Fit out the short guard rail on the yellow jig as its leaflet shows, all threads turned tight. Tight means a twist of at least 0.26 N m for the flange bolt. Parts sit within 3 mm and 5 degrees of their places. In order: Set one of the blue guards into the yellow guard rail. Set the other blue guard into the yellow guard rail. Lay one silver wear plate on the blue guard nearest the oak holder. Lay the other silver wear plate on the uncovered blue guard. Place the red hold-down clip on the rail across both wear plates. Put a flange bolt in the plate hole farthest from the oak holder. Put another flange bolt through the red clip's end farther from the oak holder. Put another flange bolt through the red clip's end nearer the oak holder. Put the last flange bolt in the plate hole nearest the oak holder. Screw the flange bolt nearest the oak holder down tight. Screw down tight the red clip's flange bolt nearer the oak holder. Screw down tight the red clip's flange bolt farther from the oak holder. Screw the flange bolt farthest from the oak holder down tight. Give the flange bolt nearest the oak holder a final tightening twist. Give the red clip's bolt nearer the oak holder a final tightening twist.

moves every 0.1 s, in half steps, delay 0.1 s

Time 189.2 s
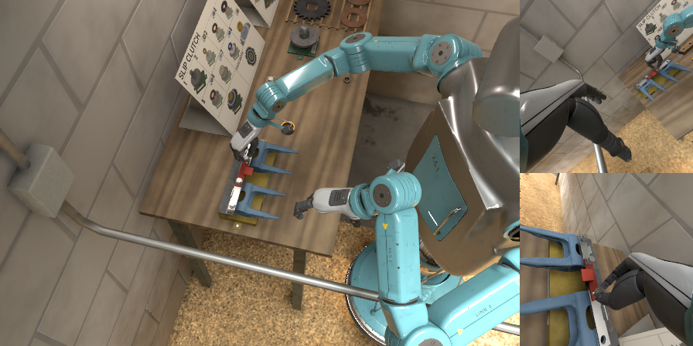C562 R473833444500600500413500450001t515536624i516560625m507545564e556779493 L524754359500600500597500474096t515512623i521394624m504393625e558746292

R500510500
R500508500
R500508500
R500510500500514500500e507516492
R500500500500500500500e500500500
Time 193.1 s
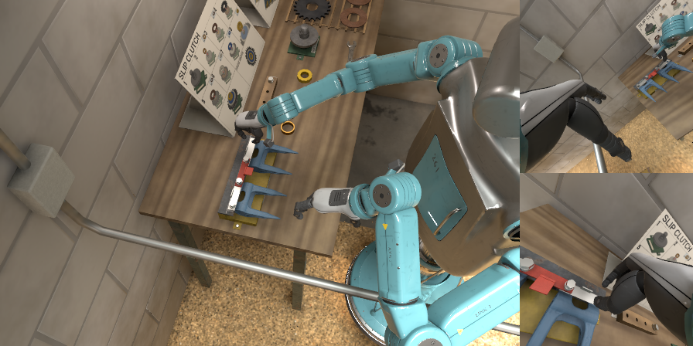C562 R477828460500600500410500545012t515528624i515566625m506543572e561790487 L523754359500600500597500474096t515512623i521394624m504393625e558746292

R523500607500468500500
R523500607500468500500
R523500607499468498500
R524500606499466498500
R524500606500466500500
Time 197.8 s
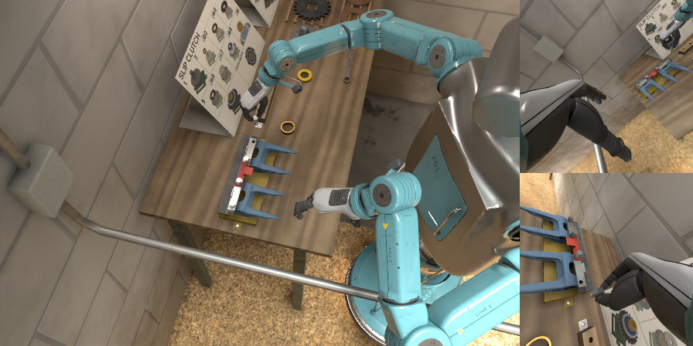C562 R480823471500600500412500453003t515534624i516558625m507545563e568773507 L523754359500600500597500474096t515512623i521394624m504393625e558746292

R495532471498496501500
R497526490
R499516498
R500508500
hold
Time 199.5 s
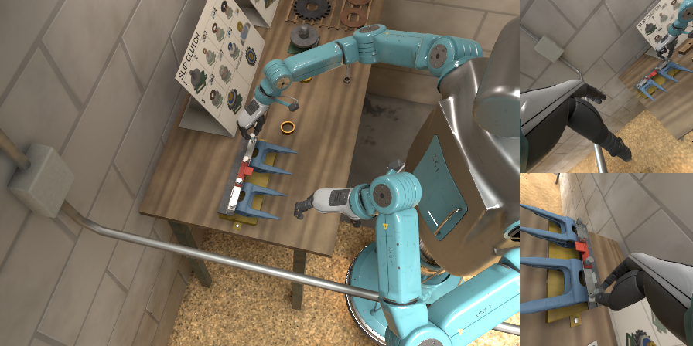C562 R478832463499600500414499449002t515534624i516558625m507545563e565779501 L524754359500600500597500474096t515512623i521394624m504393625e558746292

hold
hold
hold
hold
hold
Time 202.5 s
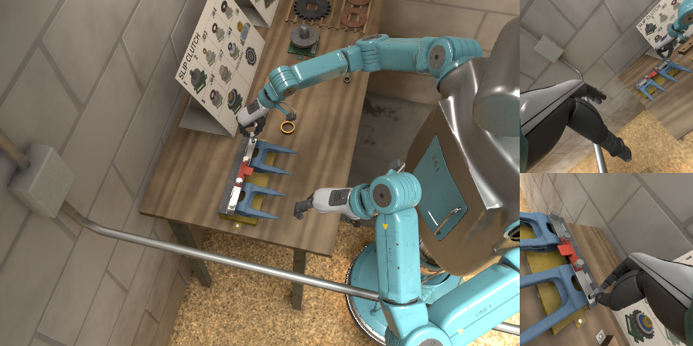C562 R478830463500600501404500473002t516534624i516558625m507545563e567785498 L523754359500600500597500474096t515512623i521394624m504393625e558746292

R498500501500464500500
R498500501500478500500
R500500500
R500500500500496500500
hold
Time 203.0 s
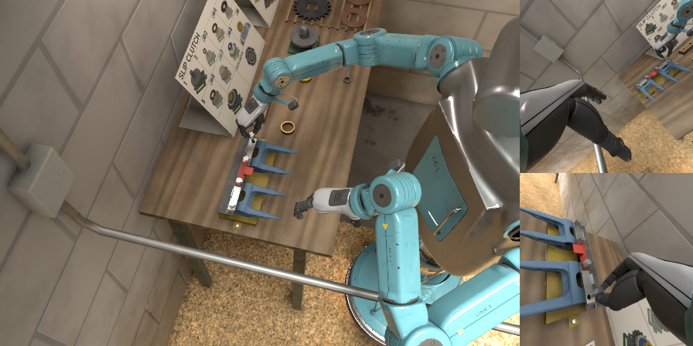C562 R477829463500600500413500450002t516534624i516558625m507545563e565781500 L523754359500600500597500474096t515512623i521394624m504393625e558746292

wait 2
R502500499
R504504500
R503506501
R500508500
R500510500
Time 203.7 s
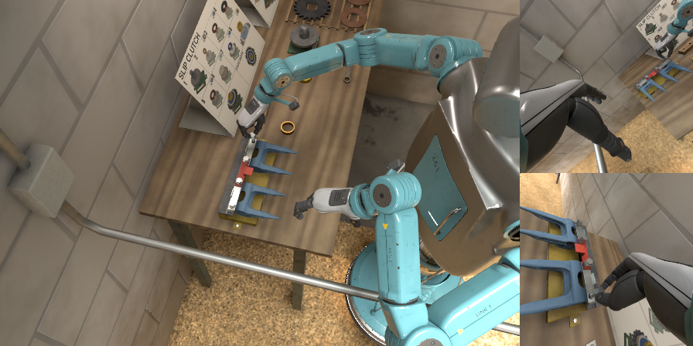C562 R478830463500600500414500449002t516534624i516558625m507545563e565781500 L524754359500600500597500474096t515512623i521394624m504393625e558746292

R500512500
R500512500
R500512500
R500510500
R500510500
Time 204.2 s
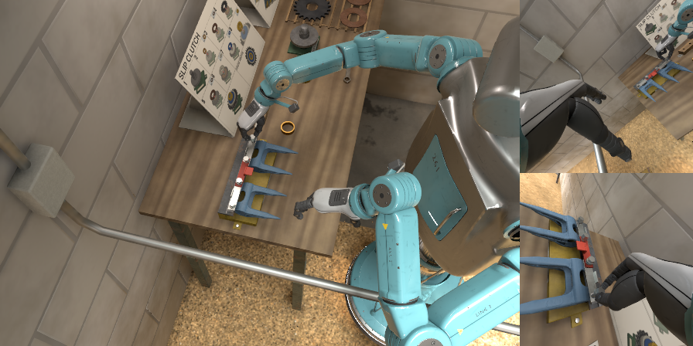C562 R478833462500600500414500449002t516534624i516558625m507545563e565782499 L523754359500600500597500474096t515512623i521394624m504393625e558746292

R502512499
R502512499
R500510500
R502510499499500498500
R500500500500500500500
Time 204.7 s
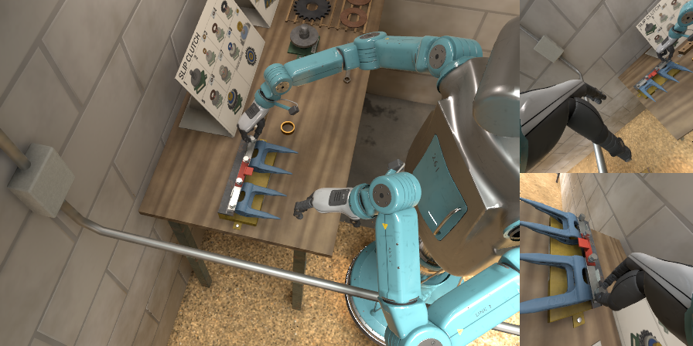C562 R478836463499600500414499449002t516534624i516559625m507545563e566783498 L523754359500600500597500474096t515512623i521394624m504393625e558746292

hold
hold
hold
hold
hold
R501500497500542500500e517532481
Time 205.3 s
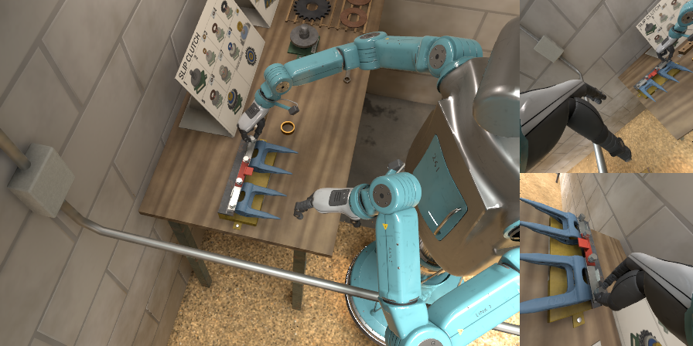C562 R478835463499600500414499449002t516534624i516559625m507545563e566783498 L524754359500600500597500474096t515512623i521394624m504393625e558746292

R502502499500584500500
R500502500500602500500
R500502500500604500500
R500500500500606500500
R497500499500598500500
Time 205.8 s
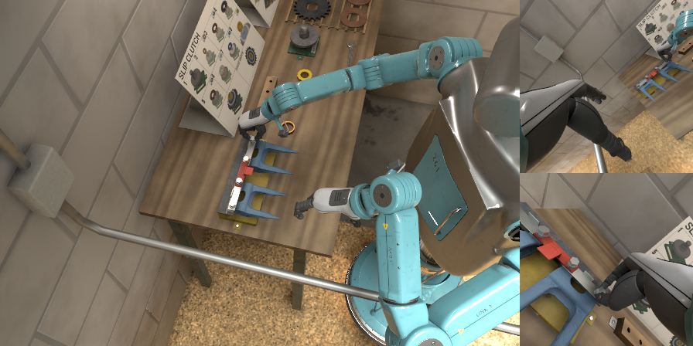C562 R478835463500600500403500524002t515535624i516559625m507545563e569794488 L524754359500600500597500474096t515512623i521394624m504393625e558746292

R497500499503562501500
R497500499503524501500
hold
hold
Rt502514495i502487495
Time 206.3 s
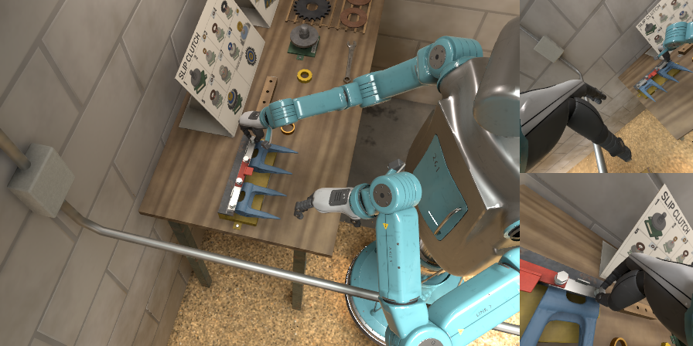C562 R478835462500600501419499558002t514534624i516558625m507545563e565798476 L524754359500600500597500474096t515512623i521394624m504393625e558746292

Rt501505499i501495499
Rt500499500i500501500
Rt500499500
Rt501499500i500502500
R500500500t501499500i500502500
Rt501498500i500503500
hold
Rm500500501
Ri499501500m500499505
Ri499501500m500499504
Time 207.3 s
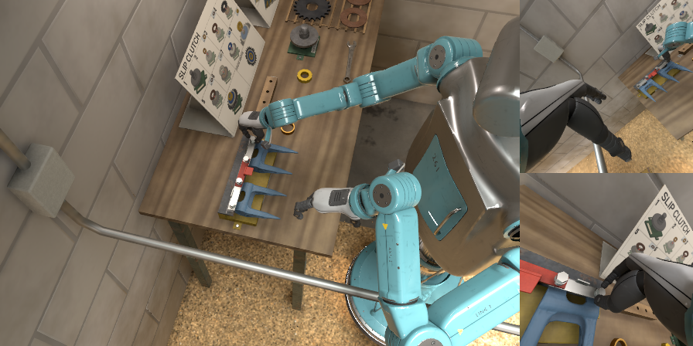C562 R478835462500600501419499558009t515530624i516563625m507545563e565798476 L523754359500600500597500474096t515512623i521394624m504393625e558746292

R500500500499494498500m499499507
R500500500499488498500i500501500
R500500500499482498500m500501504
R501500502498478496500m500501503
R498500501496472497500m500500502
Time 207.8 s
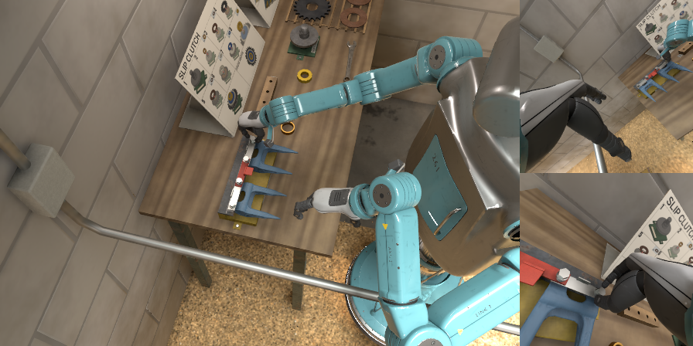C562 R478835462501600501413501550010t515530624i515565625m506544571e566798478 L523754359500600500597500474096t515512623i521394624m504393625e558746292

R498500501496470497500m500500502
R500500500498474496500m500500502
R501500502498480496500
R500500500498486496500
R502500499499492498500
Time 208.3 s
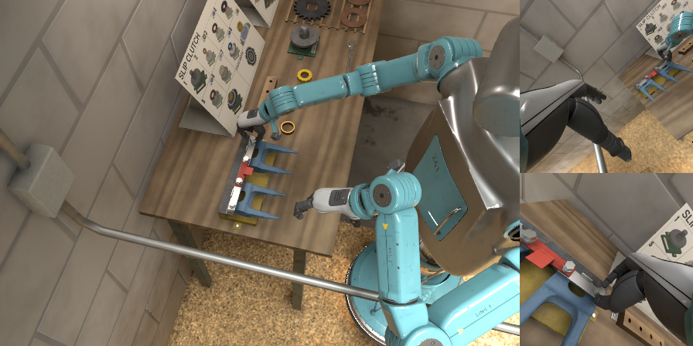C562 R478835463505600499404505529010t515529624i515565625m506544574e566795483 L523754359500600500597500474096t515512623i521394624m504393625e558746292

R511500481500496500500
R522500472
R523502502
R515502541
R489504552i500494499
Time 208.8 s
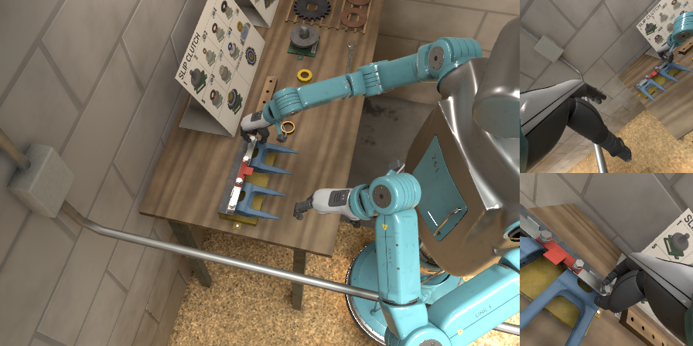C562 R481835460504600498403504525013t515529624i516570626m506544574e568796484 L523754358500600500597500474096t515512623i521394624m504393625e558746292

R465504533i499490498
R457498485i500496499
R476500450500500500500i499500500
R512498452i500501500
R540498472t508506500
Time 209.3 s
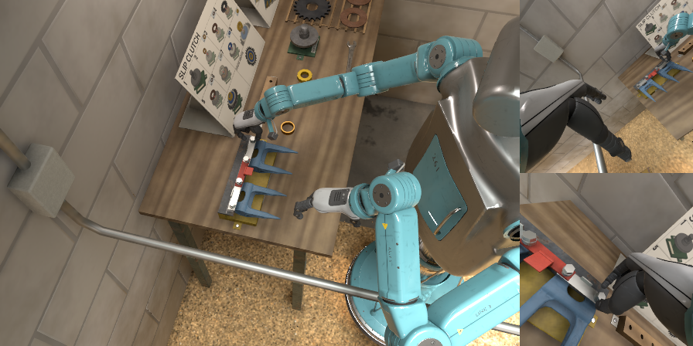C562 R475836460505600499403506526014t511525625i515563625m506544574e564794482 L523754359500600500597500474096t515512623i521394624m504393625e558746293

R542502518t503503500i500501500
R523500551
R488502557
R464504535t499500500i499492499
R459500484
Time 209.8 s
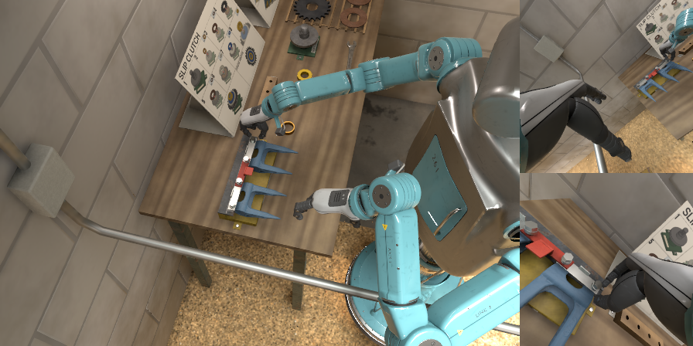C562 R479836466505600498403505526010t516530625i515566625m506544574e569795486 L524754359500600500597500474096t515512623i521394624m504393625e558746292

R477500449i500499500
R514498451
R540498472t508506499
R540502518t503503499
R522500550t501501500
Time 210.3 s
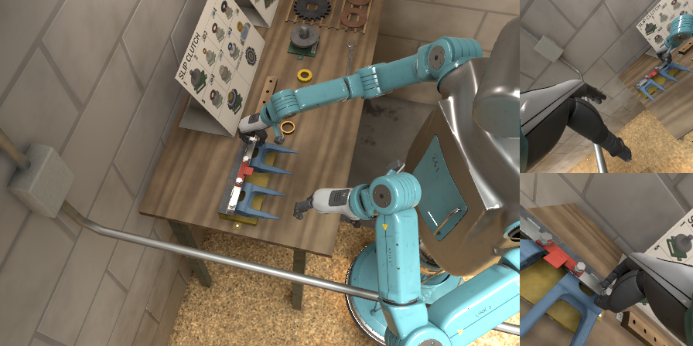C562 R480836459505600499403505525010t515529624i516565626m506544574e567796482 L523754358500600500597500474096t515512623i521394624m504393625e558746292

R489502556
R465504533i499492498
R459500484
R477500449i500499500
R512498452
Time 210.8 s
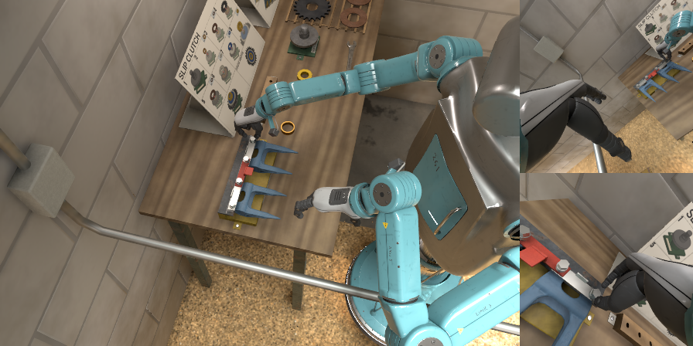C562 R475836464506600499404506526013t511526625i515564625m506544574e565794484 L524754359500600500597500474096t515512623i521394624m504393625e558746293

R540498472i500501500
R542502518e534502534
R523500551
R488504554i499497500
R464504531i499491499
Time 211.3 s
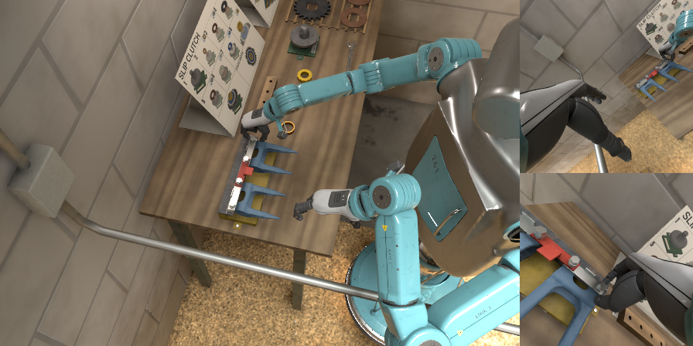C562 R481836464505600499403505525012t515530625i516569626m506544574e569796486 L523754358500600500597500474096t515512623i521394624m504393625e558746292

R459498484i500497500
R477500449
R512500452
R538498473
R542500518
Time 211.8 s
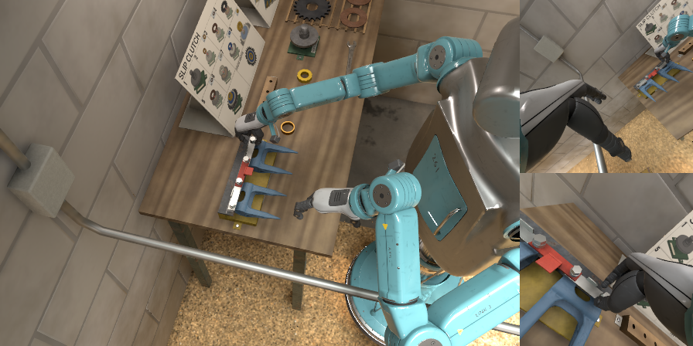C562 R478836459505600499403505526011t514528625i516564626m506544574e565795482 L523754358500600500597500474096t515512623i521394624m504393625e558746293

R528500549
R514504549
Ri499491498
R504500505i500494498
Ri500499500
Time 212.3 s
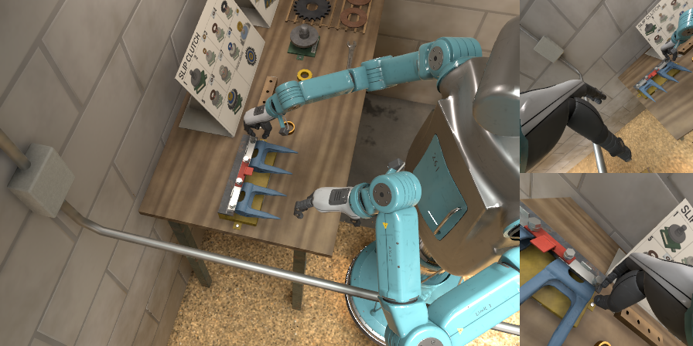C562 R483836466505600498403505526009t515530625i516564625m506544574e571795488 L524754359500600500597500474096t515512623i521394624m504393625e558746292

R494500501
R472500507
R454500506
R458500478
R478500450
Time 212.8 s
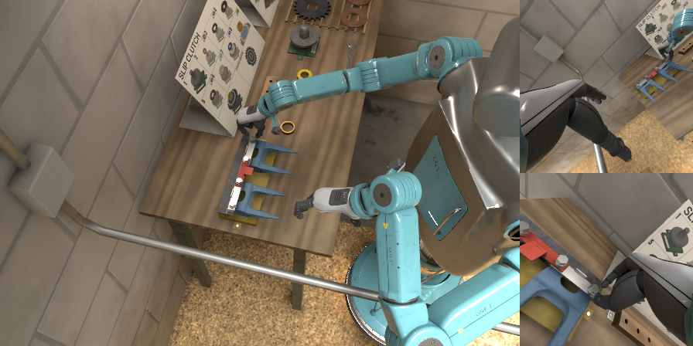C562 R476836466505600499404505526009t515530625i516564626m506544574e567794486 L524754359500600500597500474096t515512623i521394624m504393625e558746292

R514500451t503501500
R541500469t509505500
R541500516
R522500550t501501500
R489504556
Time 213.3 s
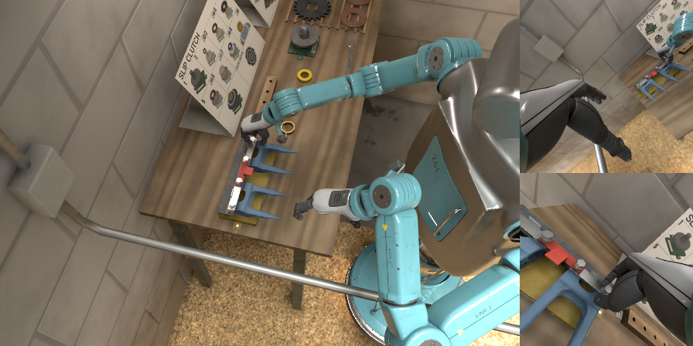C562 R481836460504600498403504525012t516530625i517569627m506544574e569797484 L523754358500600500597500474096t515512623i521394624m504393625e558746292

R465504537i498492498
R459498484
R477500449i500499500
R512500452i500501500
R540498472t506506499
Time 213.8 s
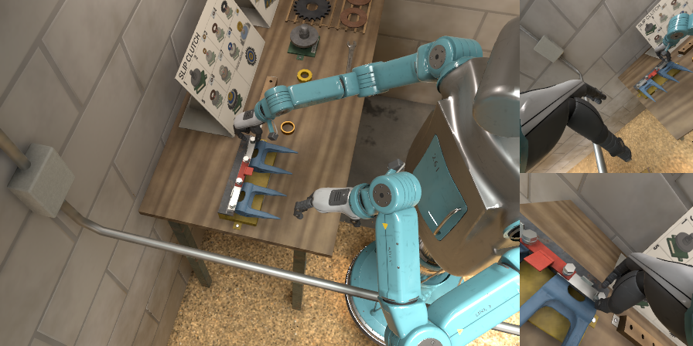C562 R475836460505600499403506526014t512525625i515564625m506544574e564795482 L524754359500600500597500474096t515512623i521394624m504393625e558746293

R542502518
R523500551t500501500
R489502556
R465504533i499491499
R459500484i500497500
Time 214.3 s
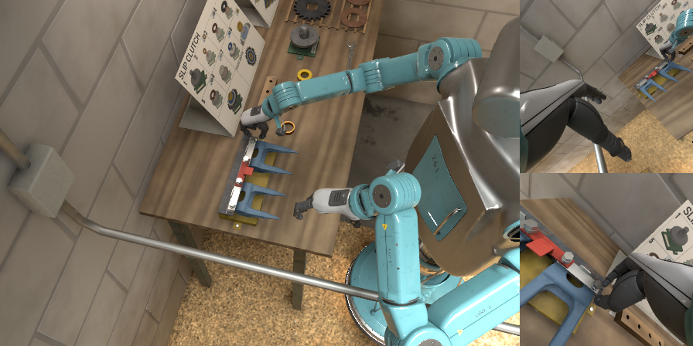C562 R479836466505600498403505526010t515530625i515566625m506544574e569795486 L524754359500600500597500474096t515512623i521394624m504393625e558746292

R477500447i500499500e472500469
R511498450
R539498475t507505499
R543502519
R523500549t501500500
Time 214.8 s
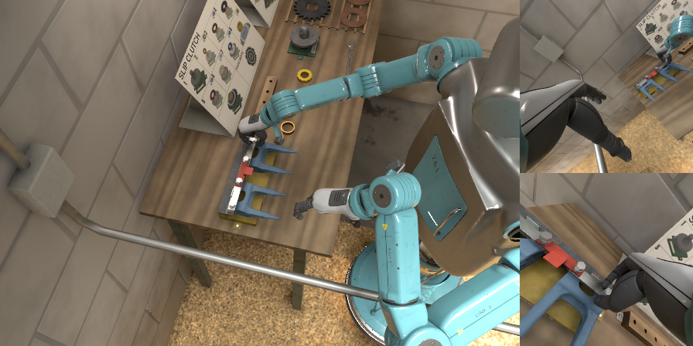C562 R480836459505600499403505526010t515529624i515565626m506544574e567796483 L523754358500600500597500474096t515512623i521394624m504393625e558746292

R488504554
R465506533t499500500i499491498
R459498484i500497499
R477498449
R512498452
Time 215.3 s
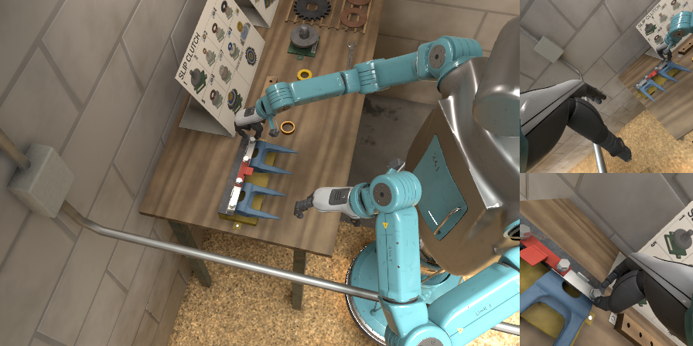C562 R475837464506600499404506526013t511526625i515564625m506544574e565794484 L524754359500600500597500474096t515512623i521394624m504393625e558746293

R539498475t506506499i500501500
R542502518
R522500550t501501500
R488504554i499497500
R465504533i499491499
